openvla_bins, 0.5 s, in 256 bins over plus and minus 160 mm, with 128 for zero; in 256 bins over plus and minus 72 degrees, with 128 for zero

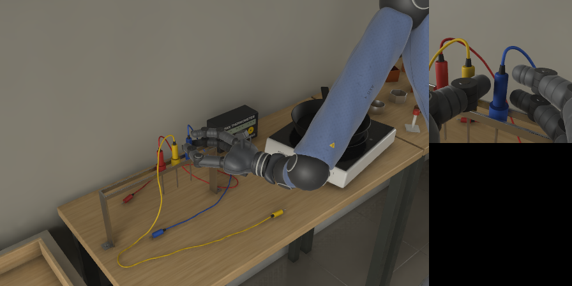R -52 2 1218, -87 -26 42, 49 -50 72, 22, tips 0 -22 177, 15 22 178, -15 22 179. Base. Camera 1727, -1 -84 -54

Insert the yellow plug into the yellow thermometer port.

151 134 116 128 128 128 38 128 128 128 128 128 128 128 128 128 128 128 128
